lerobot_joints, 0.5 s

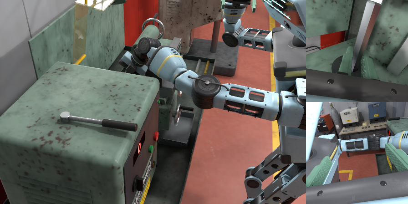R joints 84 33 -8 120 -57 76 -5, 315 -120 1398, -11 98 -13, 99 12 4, 110. L joints 105 3 -71 43 -133 78 -49, 748 101 1104, 58 11 -81, -81 -1 -58, 17. Torso joints 476. Camera 317 1193 1874, 20 -77 -60, -96 -27 2
{"right_j1.pos": 84.4, "right_j2.pos": 32.8, "right_j3.pos": -8.0, "right_j4.pos": 120.0, "right_j5.pos": -57.2, "right_j6.pos": 75.9, "right_j7.pos": -5.0, "right_grip.pos": 100, "left_j1.pos": 105.4, "left_j2.pos": 3.0, "left_j3.pos": -70.8, "left_j4.pos": 43.3, "left_j5.pos": -132.6, "left_j6.pos": 77.8, "left_j7.pos": -48.7, "left_grip.pos": 15, "t1.pos": 476.2}

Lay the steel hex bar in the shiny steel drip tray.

{"right_j1.pos": 84.1, "right_j2.pos": 32.9, "right_j3.pos": -7.9, "right_j4.pos": 120.2, "right_j5.pos": -57.2, "right_j6.pos": 75.8, "right_j7.pos": -5.0, "right_grip.pos": 100, "left_j1.pos": 105.6, "left_j2.pos": 2.2, "left_j3.pos": -70.0, "left_j4.pos": 44.3, "left_j5.pos": -131.8, "left_j6.pos": 77.6, "left_j7.pos": -47.6, "left_grip.pos": 1, "t1.pos": 476.7}
